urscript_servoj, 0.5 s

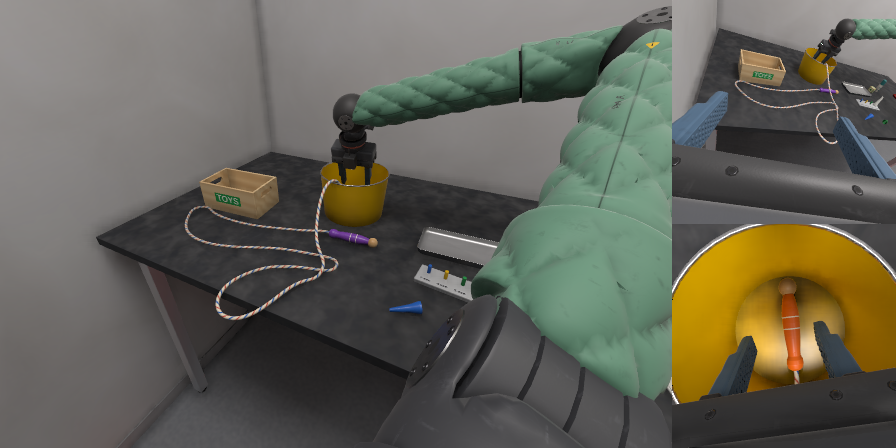R joints 19 115 -29 113 89 -72 -90, 541 -754 99, 9 -30 -95, -96 -28 -1, 60. L joints 63 16 -27 90 -76 80 -28, 829 -30 309, -10 -96 -26, -99 7 12, 110. Torso joints 477. Camera 113 -77 458, 50 -68 -54, -80 -59 0
servoj([0.3298, 1.9987, -0.5118, 1.9793, 1.5594, -1.2549, -1.5697]) # right
rq_move(116) # right
servoj([1.0939, 0.2865, -0.4643, 1.5774, -1.3243, 1.3912, -0.4844]) # left
rq_move(0) # left
set_torso([0.477])

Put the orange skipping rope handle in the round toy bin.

servoj([0.3776, 2.1039, -0.4019, 2.0357, 1.6141, -1.3547, -1.5548]) # right
servoj([1.0935, 0.2860, -0.4651, 1.5766, -1.3249, 1.3910, -0.4852]) # left
